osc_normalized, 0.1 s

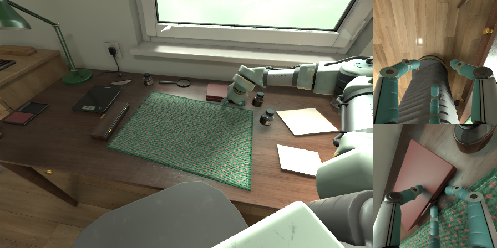R 586 -486 776, 48 -30 -82, -70 43 -57, 50, tips 0 -35 149, 28 16 147, -28 14 145. L 325 406 901, 0 0 -100, 100 0 0, 71, tips 0 44 147, 37 -22 147, -37 -22 147. Base. Head -23 46. Camera 96 -30 1252, 64 -27 -72, -39 -92 0

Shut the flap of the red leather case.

[-0.032, 0.018, 0.046, 0.000, 0.000, 0.000, 0.35, 0.000, 0.002, -0.015, 0.000, 0.000, 0.000, -0.003, 0.028, 0.012, 0.003, -0.002, 0.000, 0.000, 0.000, 0.000, -0.01, 0.000, 0.000, 0.000, 0.000, 0.000, 0.000, 0.000, 0.000, 0.000, 0.000, 0.000, 0.000, 0.000, 0.000]
